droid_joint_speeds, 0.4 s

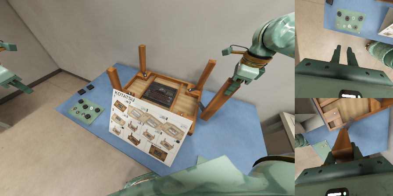R joints 101 91 -80 120 140 -125 33, 356 -440 339, 0 0 -100, 64 -77 0, 44. L joints 102 59 -81 90 120 -113 24, 556 382 358, 21 5 -98, -67 -72 -18, 21. Torso joints 308. Base. Head -15 50. Camera 153 -20 639, 62 -17 -77, -26 -97 0

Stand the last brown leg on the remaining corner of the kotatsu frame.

[0.21, -0.36, -0.27, 0.42, -0.05, 0.18, 0.39, 0.69, -0.01, 0.00, 0.00, 0.00, -0.01, 0.01, 0.00, 0.81, 0.003, 0.000, 0.000, 0.000, 0.00, 0.00]
